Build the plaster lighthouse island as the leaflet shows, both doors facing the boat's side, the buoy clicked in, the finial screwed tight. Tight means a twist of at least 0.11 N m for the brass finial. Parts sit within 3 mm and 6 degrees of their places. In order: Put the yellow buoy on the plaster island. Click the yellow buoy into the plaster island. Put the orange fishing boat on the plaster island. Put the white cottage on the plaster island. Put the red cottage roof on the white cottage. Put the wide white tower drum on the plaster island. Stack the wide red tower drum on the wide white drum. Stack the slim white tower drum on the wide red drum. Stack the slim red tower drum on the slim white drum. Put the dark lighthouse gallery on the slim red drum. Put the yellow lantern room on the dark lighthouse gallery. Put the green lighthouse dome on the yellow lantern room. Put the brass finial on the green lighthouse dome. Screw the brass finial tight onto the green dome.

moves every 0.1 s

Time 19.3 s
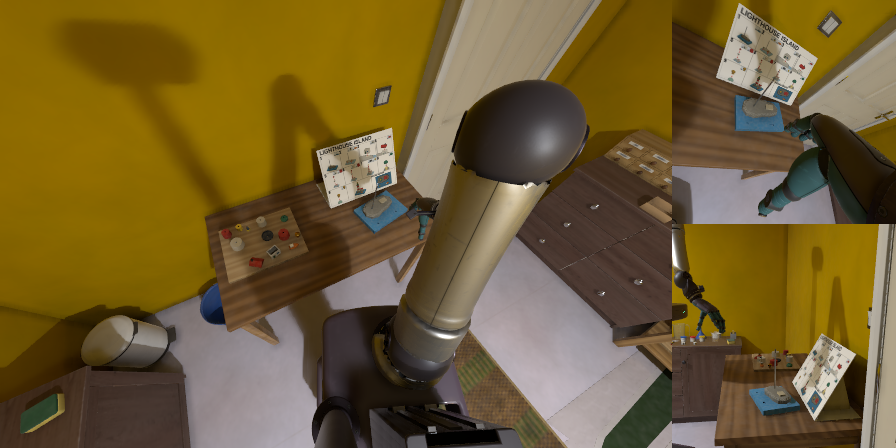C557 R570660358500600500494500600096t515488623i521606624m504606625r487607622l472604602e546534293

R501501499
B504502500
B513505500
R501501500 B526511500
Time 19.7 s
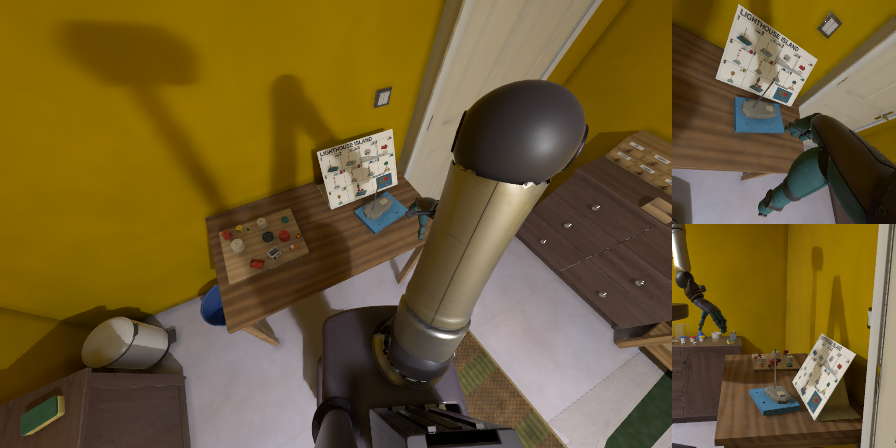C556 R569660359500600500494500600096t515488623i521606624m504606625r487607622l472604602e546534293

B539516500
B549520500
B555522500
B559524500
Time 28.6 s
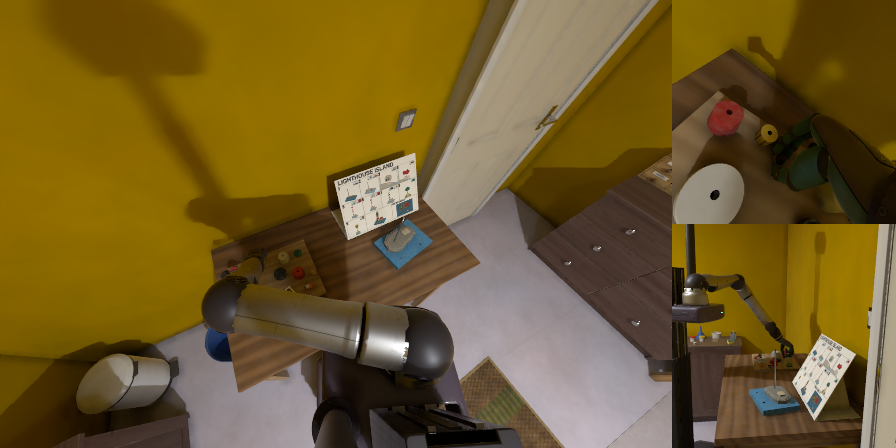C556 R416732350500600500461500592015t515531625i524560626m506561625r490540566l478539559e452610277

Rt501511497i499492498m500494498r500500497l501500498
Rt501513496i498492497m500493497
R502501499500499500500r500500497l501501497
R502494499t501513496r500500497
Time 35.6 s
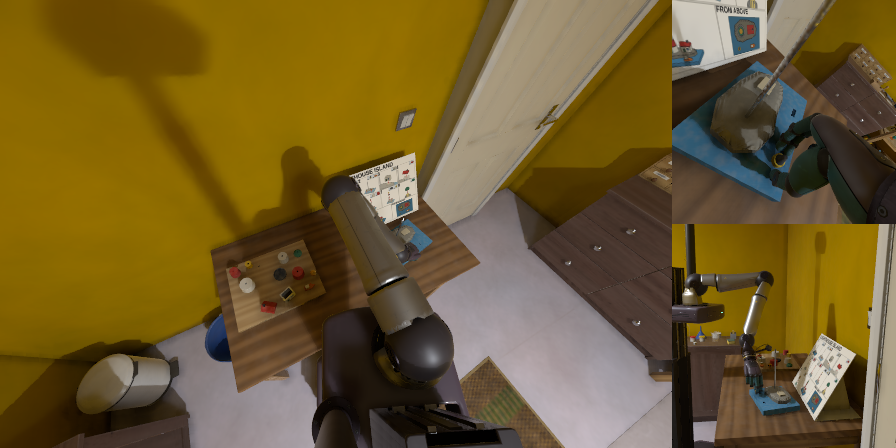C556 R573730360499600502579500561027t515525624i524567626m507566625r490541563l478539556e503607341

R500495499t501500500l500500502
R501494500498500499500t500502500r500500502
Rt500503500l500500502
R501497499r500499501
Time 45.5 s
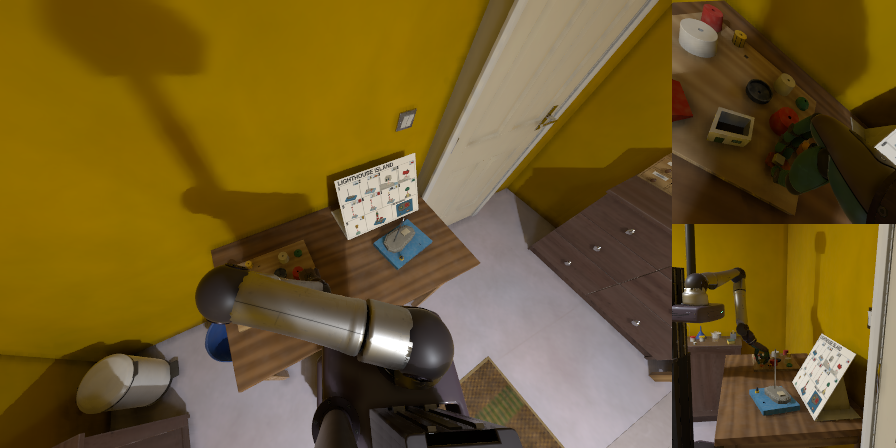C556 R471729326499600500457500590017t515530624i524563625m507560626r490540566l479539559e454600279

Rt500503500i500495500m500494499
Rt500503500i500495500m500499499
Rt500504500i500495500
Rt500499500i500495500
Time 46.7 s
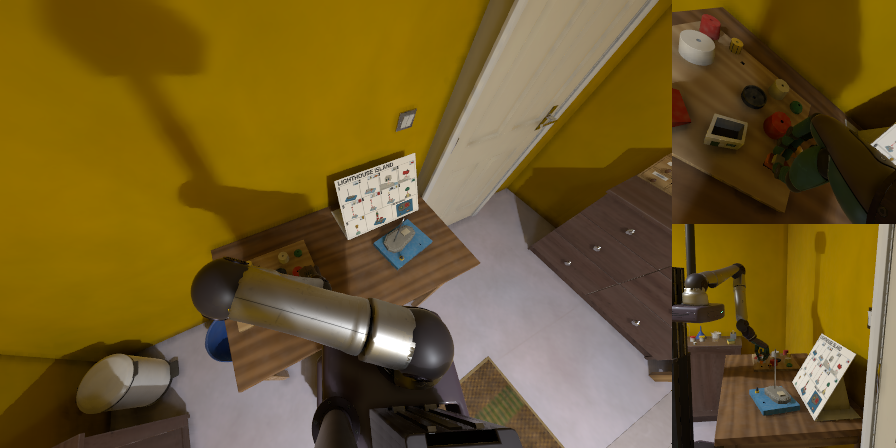C556 R472723327500600500457500590009t515535624i524558626m507559626r491540561l479540555e455594279

R537457514497500493500
R551465519496500492500r500501497l500501498e525461534
R561476521495500491500e526474542
R566484522495499492500e526485547
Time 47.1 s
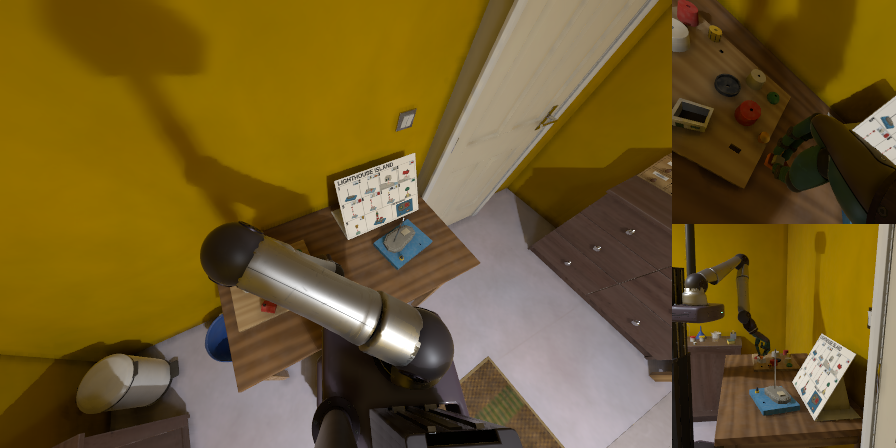C556 R488711333509600496457508590009t515534624i524557625m507558626r491541558l479540552e462581288

R568489521496499493500t502513496r499501499l500501499e527493550
R569493520497499494500e528500552
R570495518497499495500e529505552
R571497518498499496500i499494498r500501499l500501499
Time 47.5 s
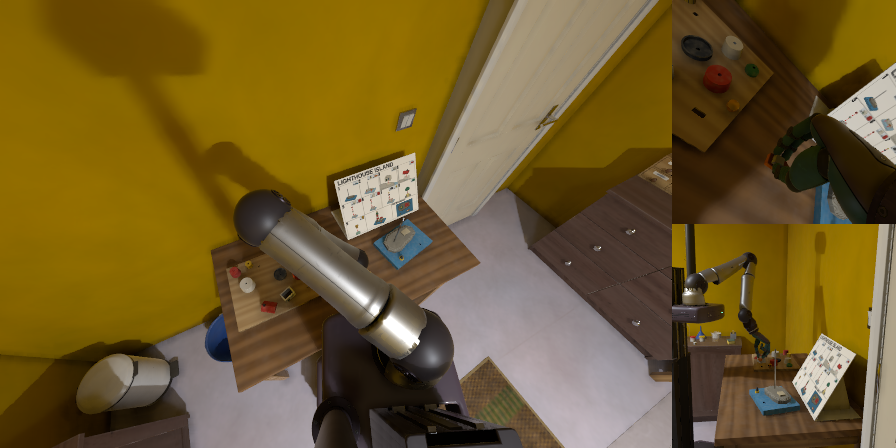C556 R509709339516598492456514589009t515534624i524557625m507558626r490542557l478541552e470580304

R571498518
R571500518499498499500e538517553
R571501519500497500500
R570503520
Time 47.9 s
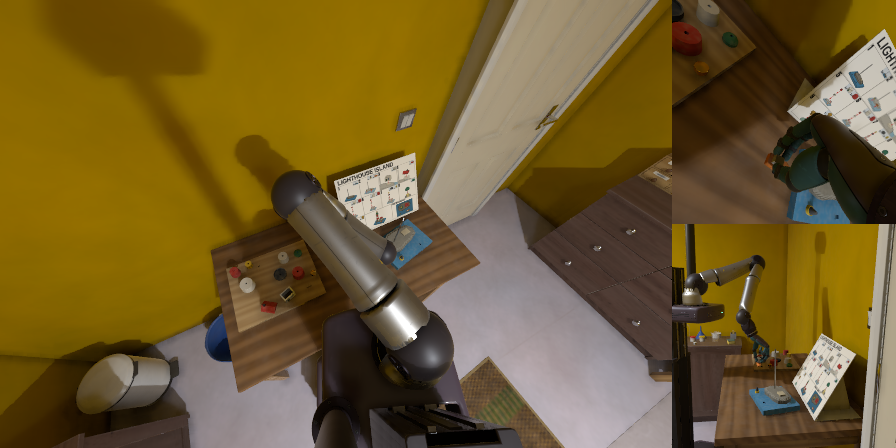C556 R531709346517598492455515588008t515534624i524557625m507557625r490542556l478542551e482584321

R570504520501497501500e552524548
R570506521501497502500e556525545
R570507523502496503500e558529541
R569509525502496504500
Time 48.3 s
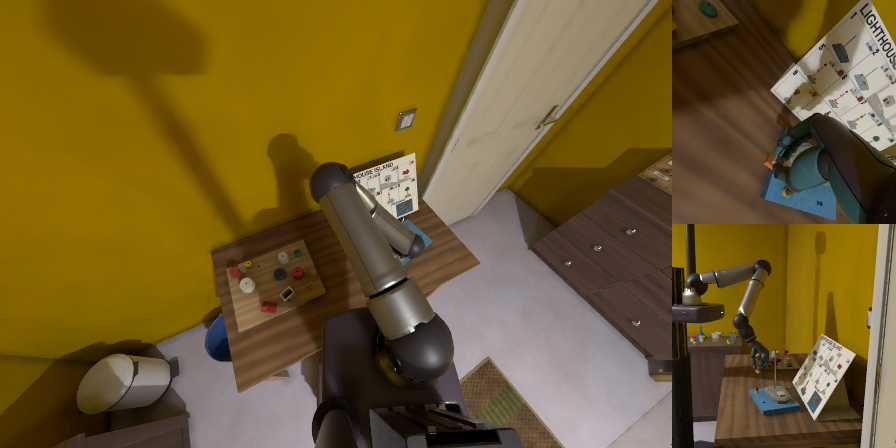C556 R552711353515599494451513586008t515534624i524557625m507557625r490542556l478542551e498592336

R568511527502495505500
R566512529502495506500
R565514530502495507500e569531522
R564516531503495507500e568533517
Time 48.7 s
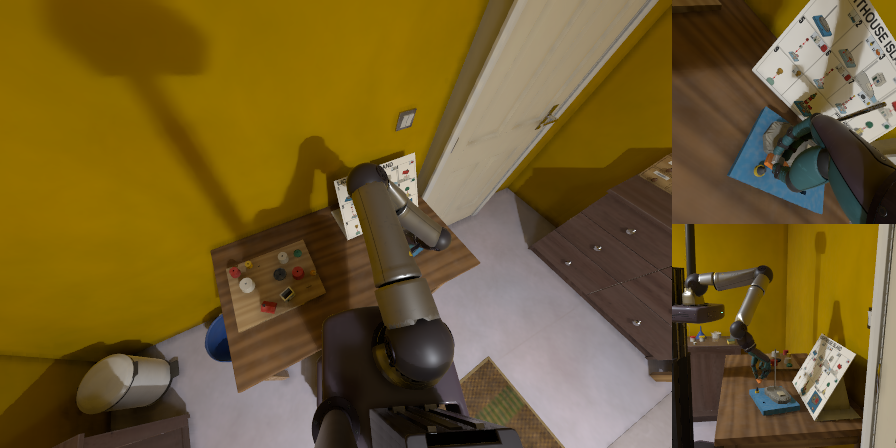C556 R572715363509600496446508584008t515534624i524557625m507557625r490542556l478542551e519601345

R563518532503494507500e568536511
R560519532503494507500
R551520527503495506500
R539517521502496505500
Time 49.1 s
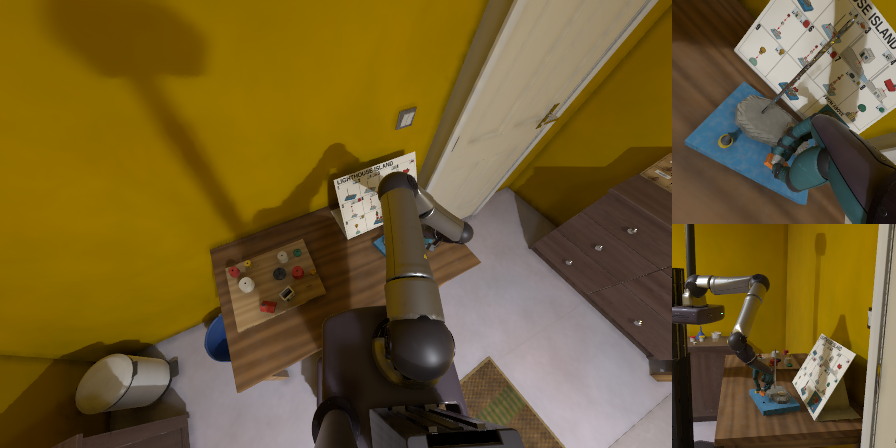C556 R590719373502600499440502580008t515534624i524557625m507557625r490542556l478542551e539610348

R524512513
R512507507501499502500
hold
hold
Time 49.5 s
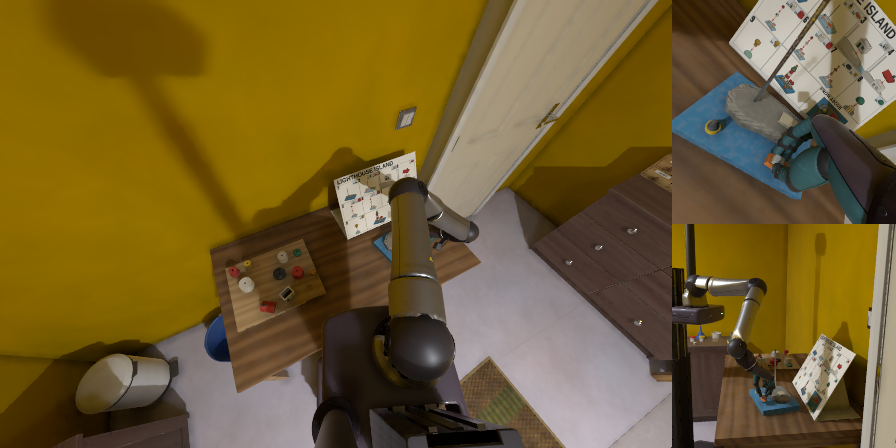C556 R594722376499600500439500579008t515534624i524557625m507557625r490542556l478542551e547615348

hold
R500499499
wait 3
R499498500
hold
hold
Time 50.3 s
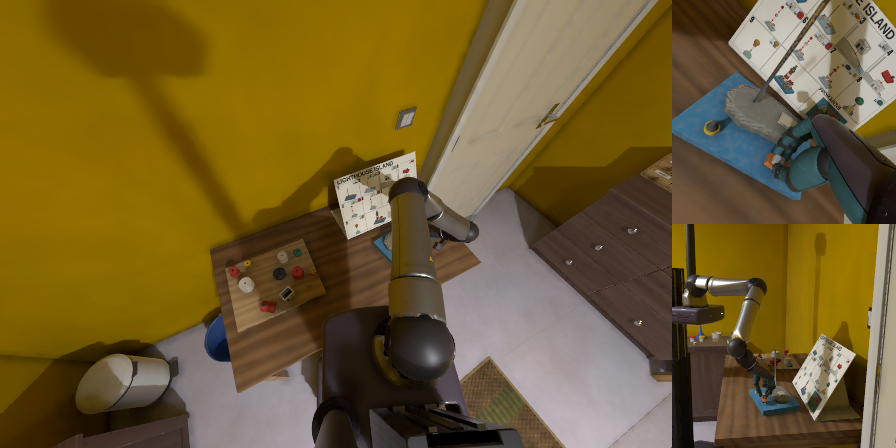C556 R594722376499600500439500579008t515534624i524557625m507557625r490542556l478542551e547615348

hold
R500500499
R500502499502500500500
R500504499503500499500
R500506498
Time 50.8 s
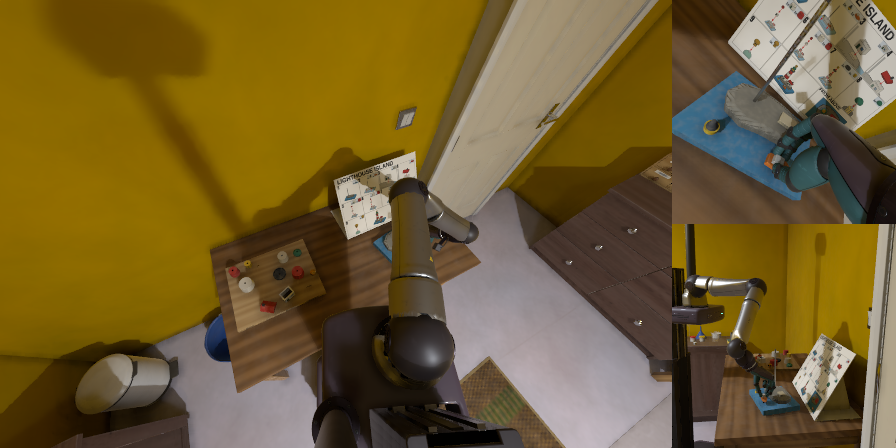C556 R594723376500600501439499579008t515534624i524557625m507557625r490542556l478542551e547615348

R500506498
R500507499
R500507499
hold
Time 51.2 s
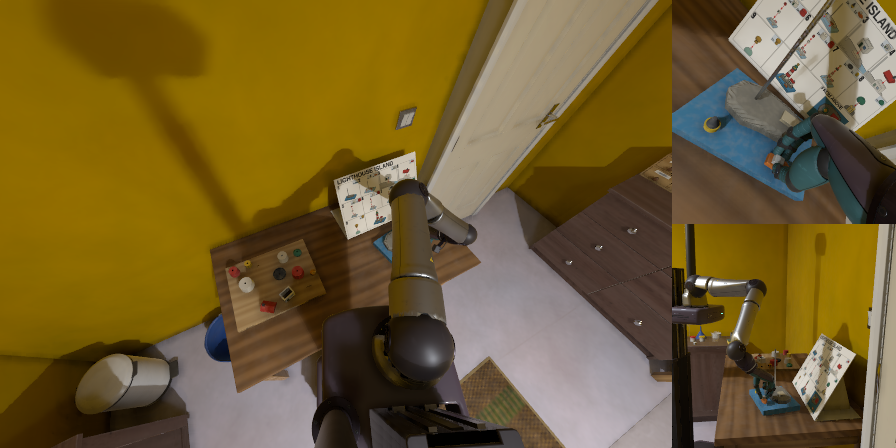C556 R594725376500600502439498579008t515534624i524557625m507557625r490542556l478542551e548616348

hold
hold
R500500499
hold
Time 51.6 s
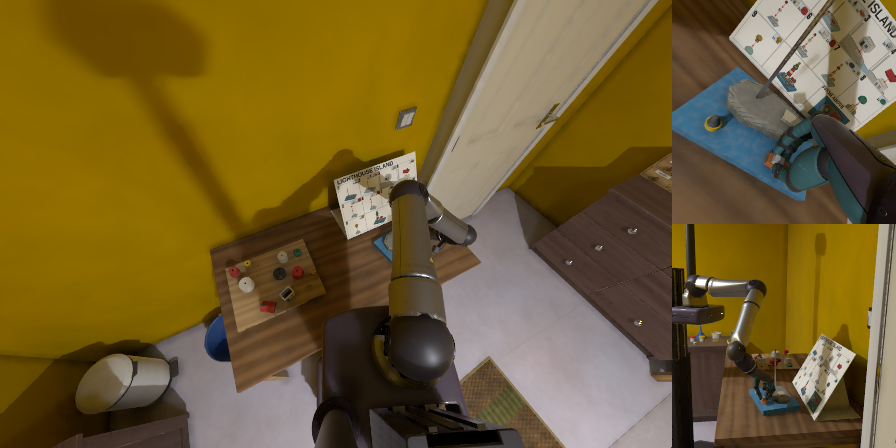C556 R594725376500600502439498579008t515534624i524557625m507557625r490542556l478542551e548617348

hold
Rt500506498i499496498m499496498
Rt500499500i500499500m500499500
Rt500498500i500502500m500502500
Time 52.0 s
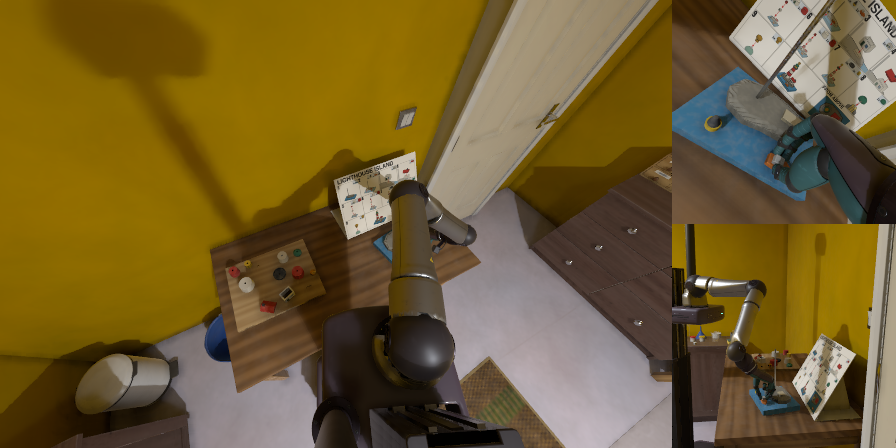C556 R594725376500600502439498579010t515533624i524558626m507557625r490542556l478542551e548617348

Rt500496500i500504500m500505500
Rt500492500i500510500m500511500r500499502l500499501
Rt500494500i500509500m500511500r500497503l501497503
Ri500506500m500506500r500499506l500498503
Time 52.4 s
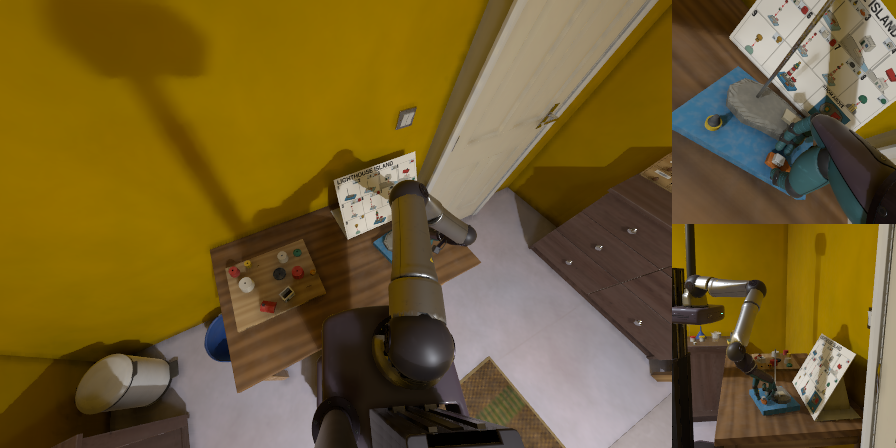C556 R594726376500600502439498579027t515526624i524568625m507569625r490540559l478540553e548617348

Ri500501500m500501500r500499504l500500504
Rr500500503l500499505
Rr500500502l501499504
Rr500500502l501499503
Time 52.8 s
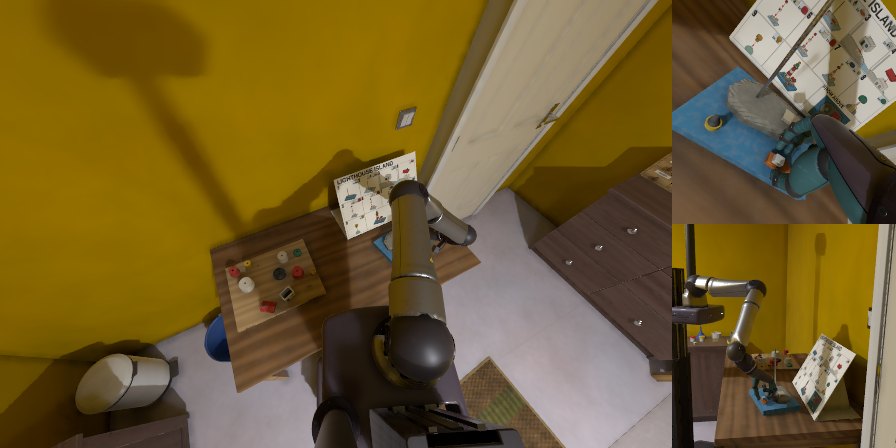C556 R594726376500600502439498579028t515525624i524568625m507568625r490540563l478539558e548617348

Rr500500502
R496493497500499500500r500500502l500500501
R491484493500497501500r500500502
R478477484501492501500
R463474474502487501500
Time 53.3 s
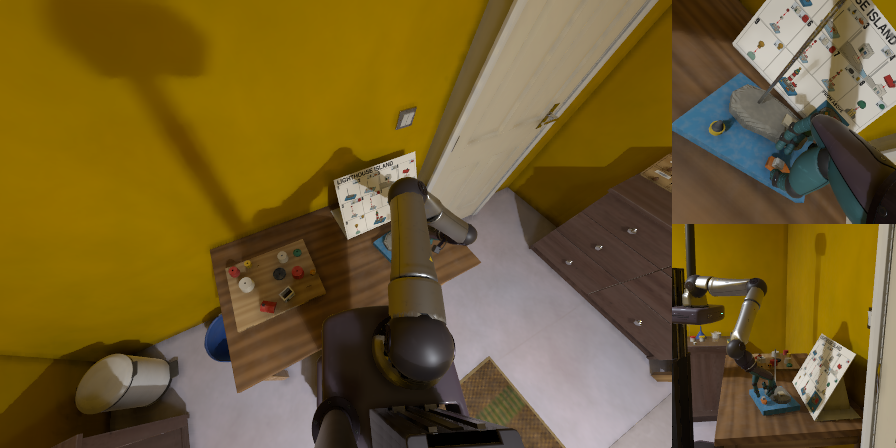C556 R591722375499600502437498578028t515525624i524568625m507568625r490540566l478539559e546614348

R449476467502482501500
R440480462502479501500e457481500
R435485461502477501500e455486498
R433489461502476501500e453489496
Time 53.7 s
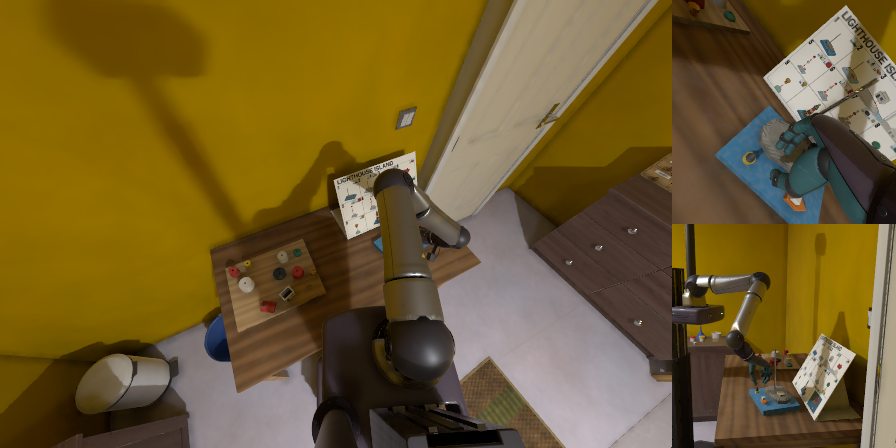C556 R575715364498600505422496563028t515525624i524568625m507568625r490540566l478539559e534607348

R432492462501476502500e452491495
R431494464501475502500e450493492
R430497466501475502500
R429499468501474501500
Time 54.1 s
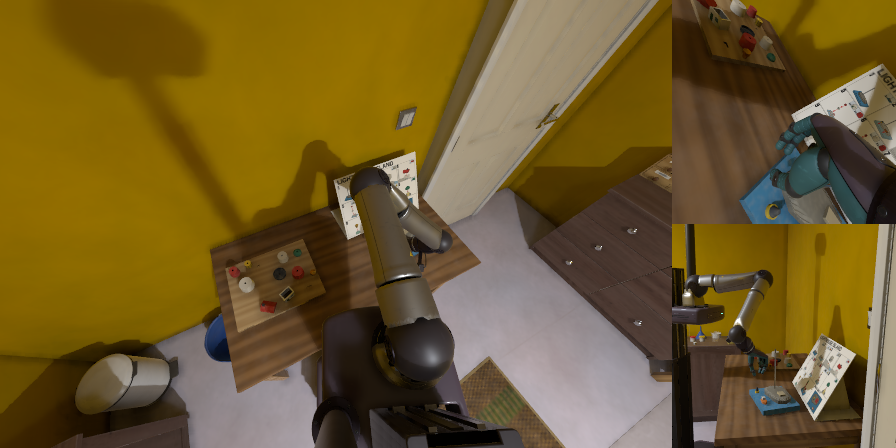C556 R553713353496600506409494540028t515525624i524568625m507568625r490540566l478539559e519604346

R428499470500474501500
R427500473500474501500
R427502474499474501500e443492475
R427503476499474500500e442492470
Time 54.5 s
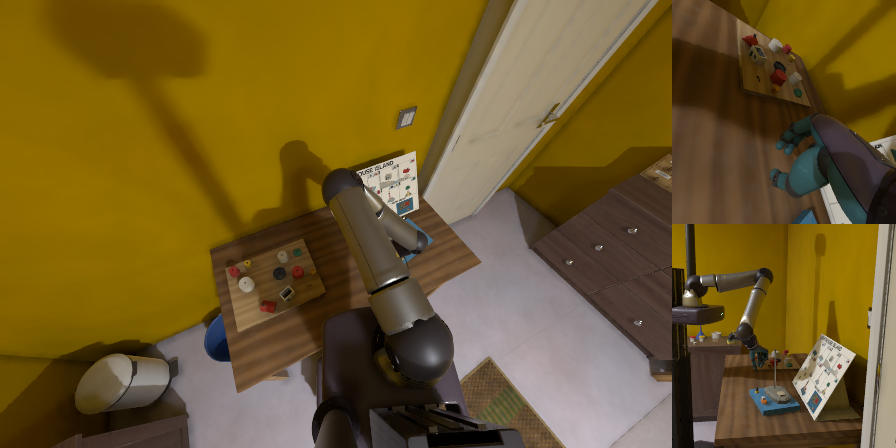C556 R531713344494600505401493513028t515525624i524568625m507568625r490540566l478539559e502600340

R427503477499474500500e442492466
R427503477500474499500e446491462
R427503477500474499500e449490459
R427503477500474499500e450489455
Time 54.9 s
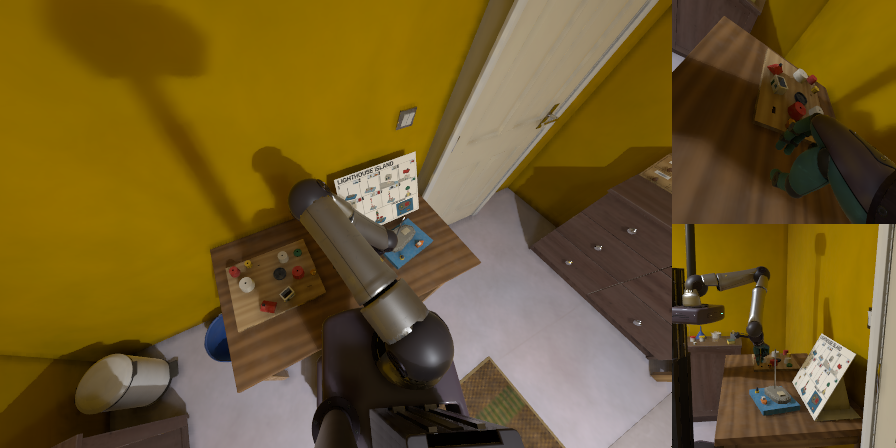C556 R510715338494600503401494489028t515525624i524568625m507568625r490540566l478539559e484598328

R427503477499474499500
R428503477499474498500
R428503476500474498500
R427503475500474497500e464493448
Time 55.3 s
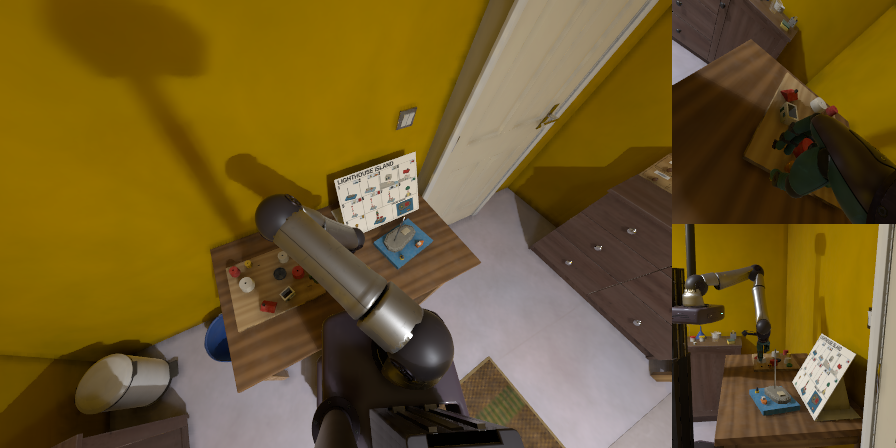C556 R485716330496600500409496458028t515525624i524568625m507568625r490540566l478539559e471595314

R427503474501474497500
R427505474501475497500
R433507476501479498500
R443509479501484499500
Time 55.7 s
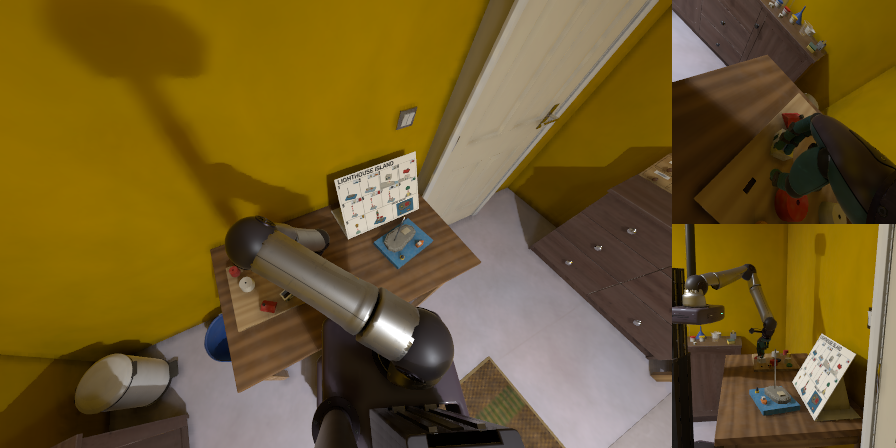C556 R462718322499600500424499435028t515525624i524568625m507568625r490540566l478539559e462594298

R460508484500489499500
R478505490
hold
hold
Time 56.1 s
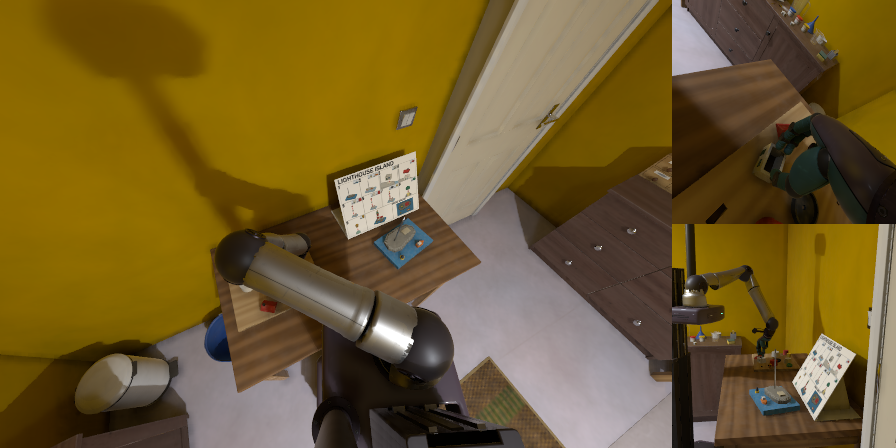C556 R453720318500600500430500428028t515525624i524568625m507568625r490540566l478539559e459595294

hold
hold
Rt500494500i500507500m500506500
R500500499t500482500i500519500m500518500
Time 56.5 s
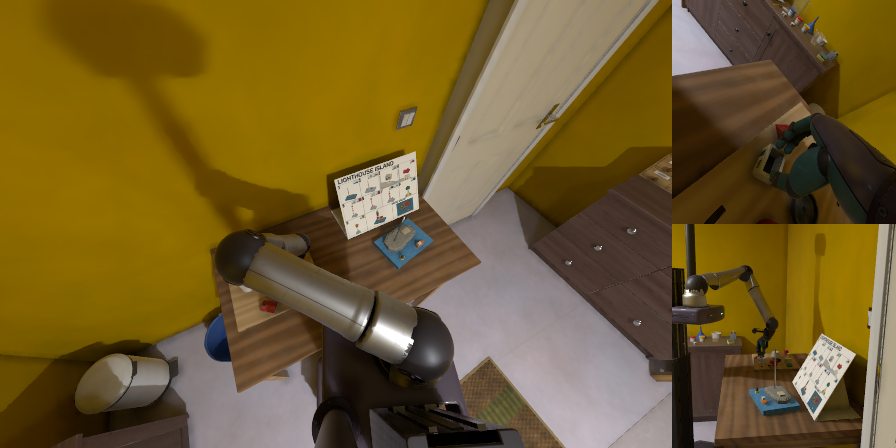C556 R452720318500600500431500428030t515524624i524569626m507570625r490540566l478539559e459595293

Ri500517500
hold
Rt500496500
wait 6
R501500499
hold
hold
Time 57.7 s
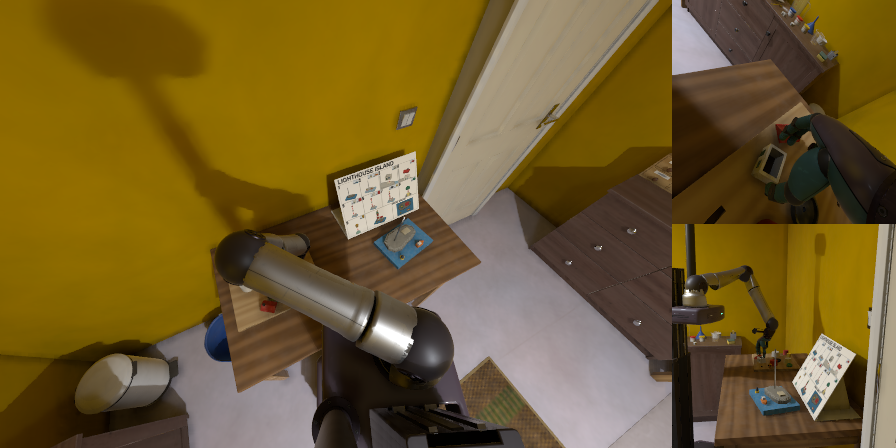C556 R452720318500600500431500428064t515507624i524586626m507586625r490540566l478539559e459595293

R501501499
R501506499
R501512499e497513500
R501515499
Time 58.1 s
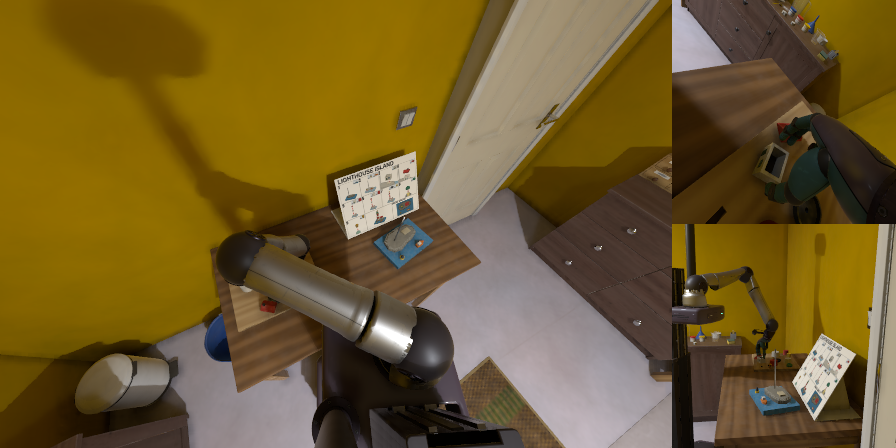C556 R452723318500600500431500428064t515507624i524586626m507586625r490540566l478539559e459597294

R501513499
R501508499
hold
hold
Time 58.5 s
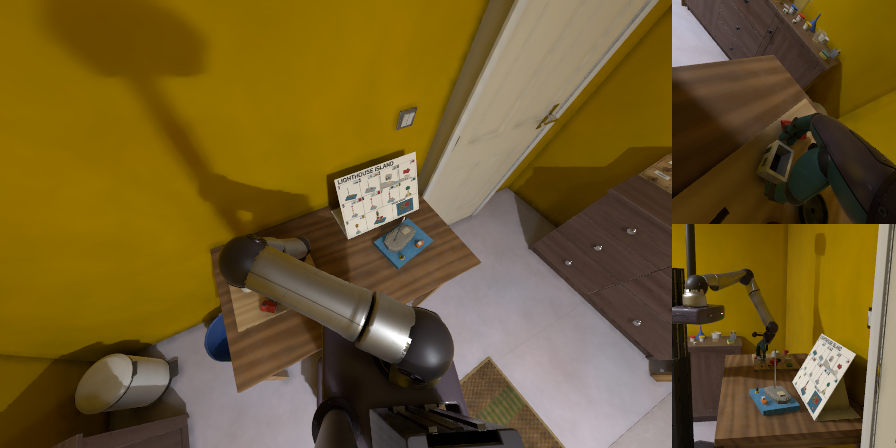C556 R452726318500600500431500428064t515507624i524586626m507586625r490540566l478539559e458600294

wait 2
Rt500506500i500496500m500495500
hold
Rt500506500i500495500m500495500
Rt500505500i500495500m500495500
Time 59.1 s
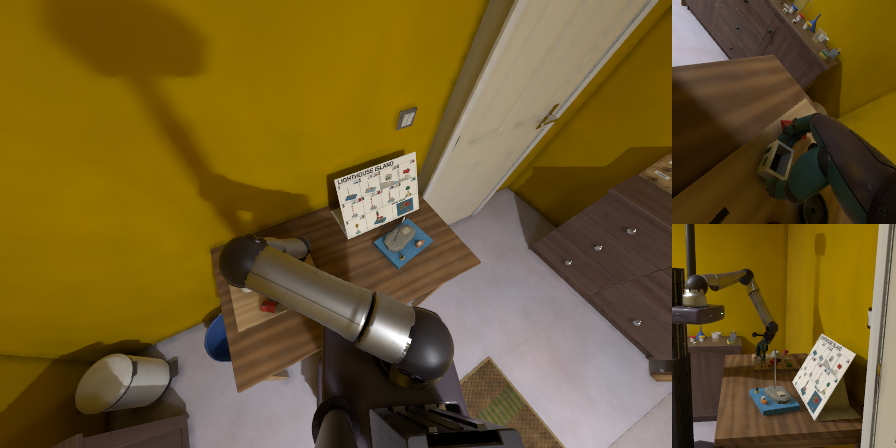C556 R452726318500600500431500428054t515513624i524582626m507581625r490540566l478539559e458601294

Ri500495500m500495500
Rt500504500i500495500m500495500
Rt500499500i500495500m500501500
Rt500502500i500499500m500499500
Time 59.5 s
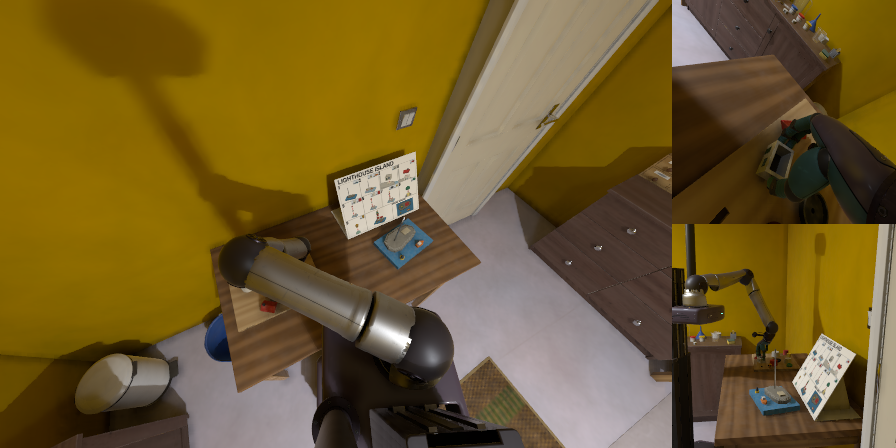C556 R452726318500600500431500428048t515514624i524577626m507578625r490540566l478539559e458601294

Rt501509499i499497499m500497499r500501498l500500499
Rt501515498i499495499m500493499r500500497l501500497
R501493500t501515498i499494499r500500497
R500482502t501515498i499492499m499492499r500500497l501501497
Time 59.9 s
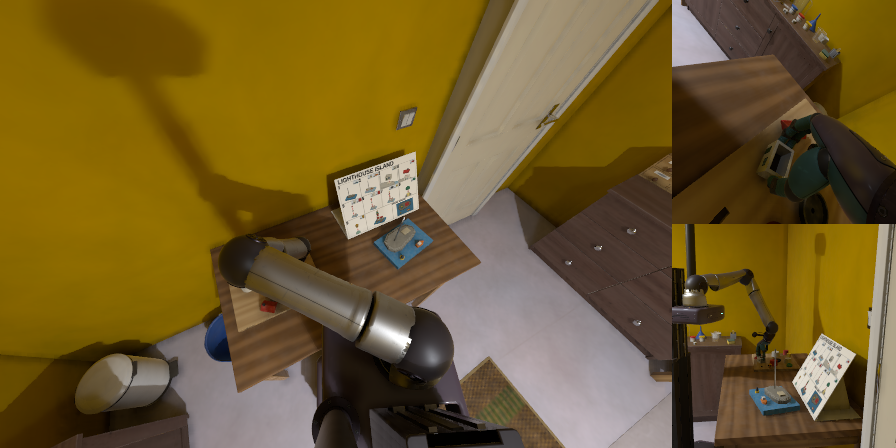C556 R452725318500600500431500428046t515516624i524577625m507577625r490540563l479539557e458600294

R500469511499500501500r500500497
R500460526497500501500r500500497l500501498
R506459542496501501500i500492499r500500497l500500498
R515465554495501501500
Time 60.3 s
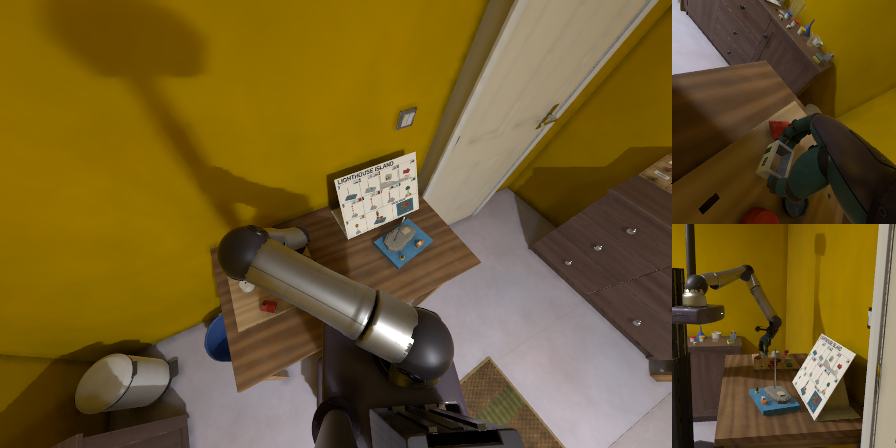C556 R452715325499600498431498428046t515516624i523577625m506577626r490540560l479540554e461594297

R527473559495502501500m500493498r500501497l500501498
R537480559496502501500e523508542
R546485556497501501500e525511542
R552489552497501501500t500515498r499501499l500501499e527513541
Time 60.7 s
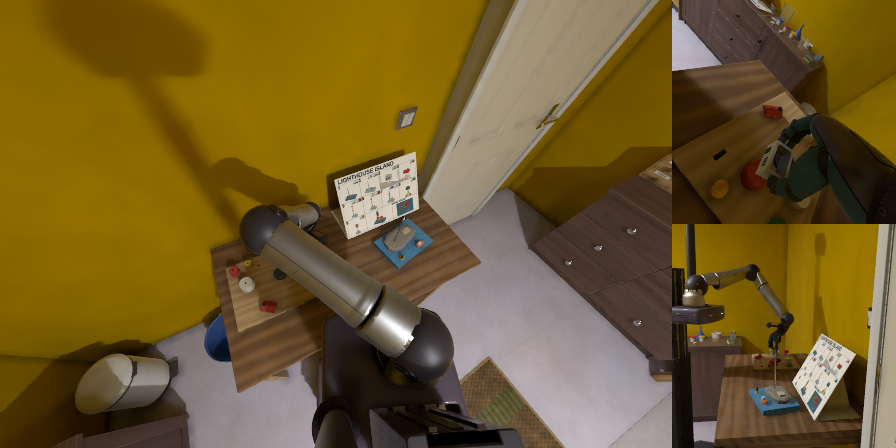C556 R461708343498600493429494429045t515516624i524576625m506576625r490541557l479541552e468595309

R556492548
R558493546498501500500
R560494544499501500500r500502499l500500499
R562495542499502500500
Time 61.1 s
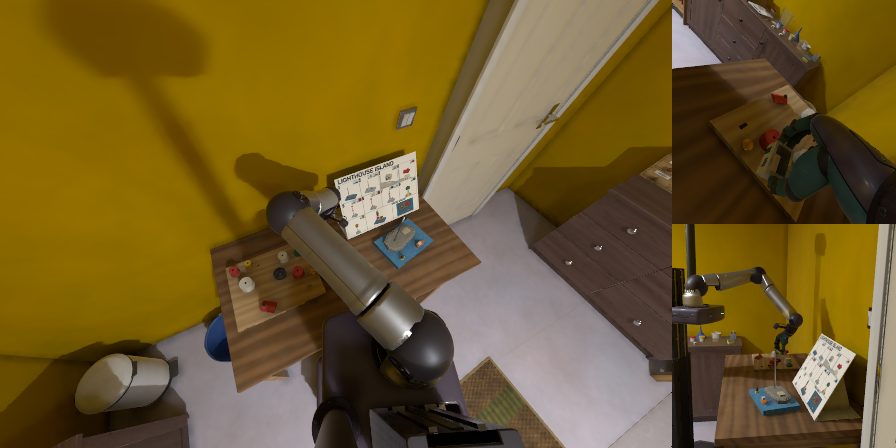C556 R478705358497600491429491430045t514516624i524576625m506576625r490542556l478542551e477599322

R563496540
R564497538
R565497537500501500500
R566497536
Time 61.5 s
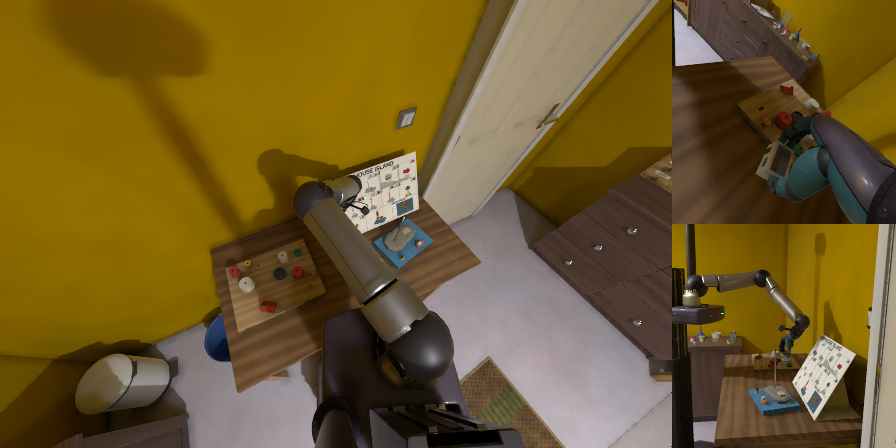C556 R495704369497599490428491431045t514516624i524576625m506576625r490543556l478542551e489603333

R567498534501501500500
R567498533501502500500
R568499531
R568500530
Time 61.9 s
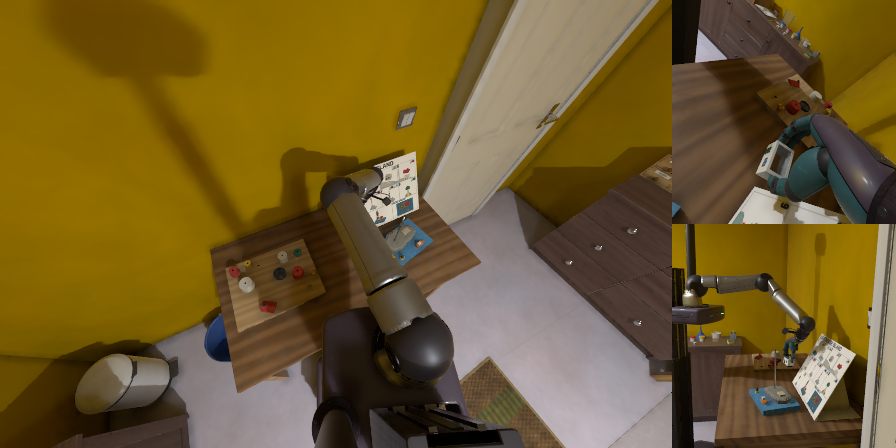C556 R517704382497600491427491433045t514516624i524576625m506576625r490543556l478542551e505608342

R569501528501502499500
R570502526
R571503523502502499500
R571504519502502500500
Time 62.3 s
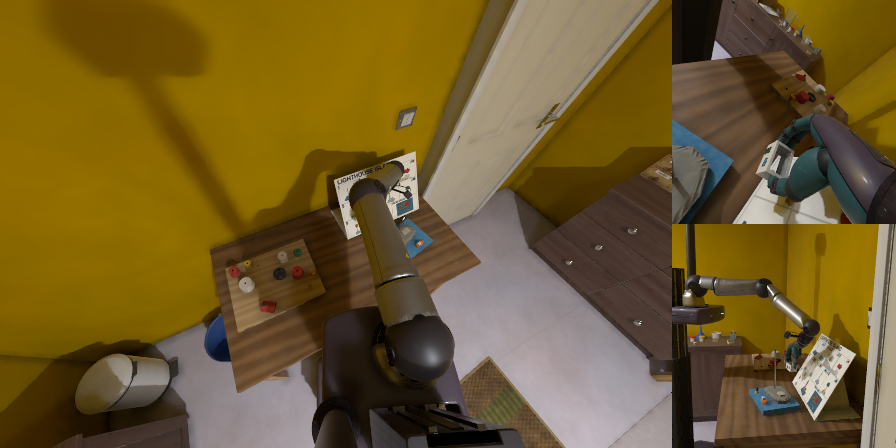C556 R539704391497600491425492434045t514516624i524576625m506576625r490543556l478542551e523616347

R572506515503503499500
R573508509504503499500
R573511501504503498500
R571515493505504498500
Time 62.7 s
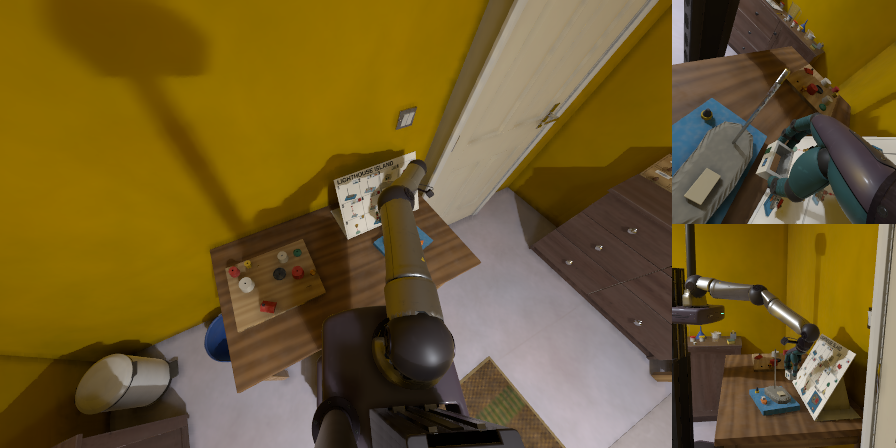C556 R558706396498600494424494436045t514516624i524576625m506576625r490543556l478542551e543623348

R563518487505504498500
R549520484505504498500
R533517486
R517511491
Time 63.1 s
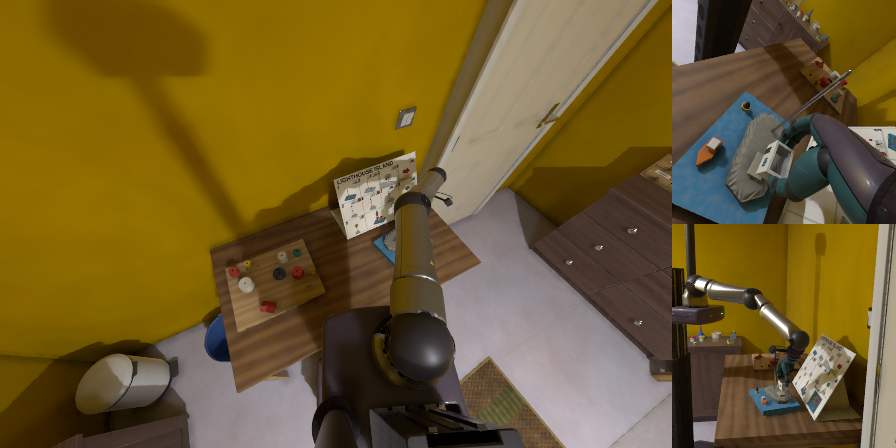C556 R577712393499600499421499439045t514516624i524576625m506576625r490543556l478542551e553627346

hold
hold
R500500498
hold
hold
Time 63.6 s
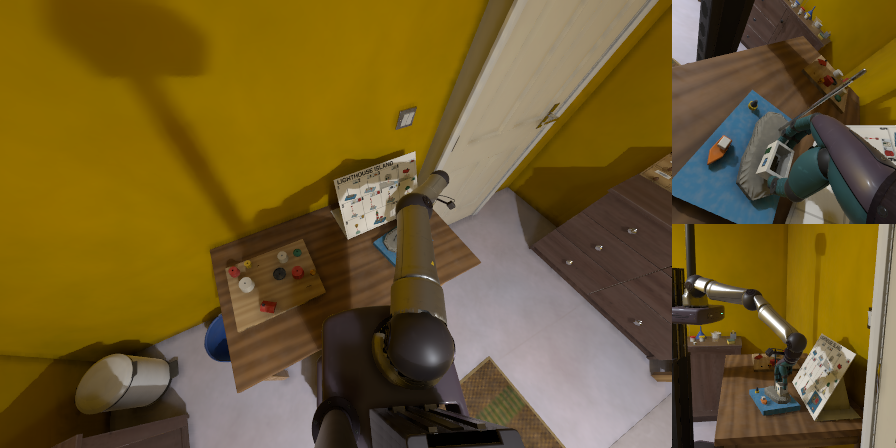C556 R580714391500600500421500439045t514516624i524576625m506576625r490543556l478542551e554627346

R500500498
R500502498501501501500
R500504498502501501500
R500506498
R500507498
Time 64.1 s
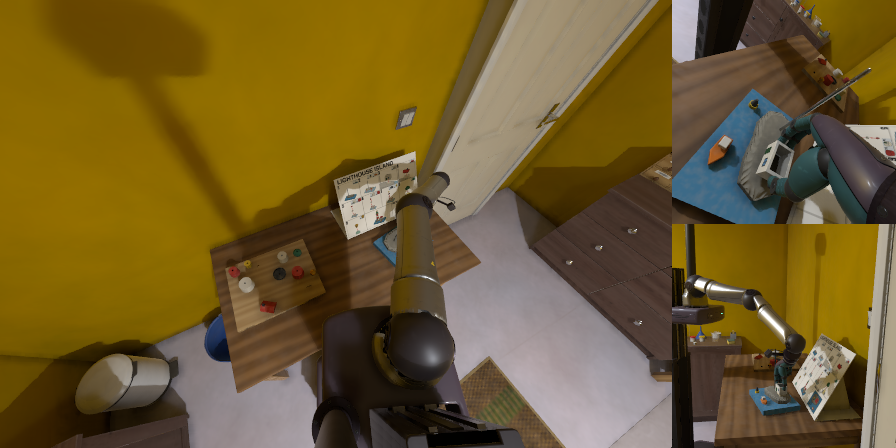C556 R581715391499600501420500440045t514516624i524576625m506576625r490543556l478542551e554628346

R499507499
R499507499
R500499499
hold
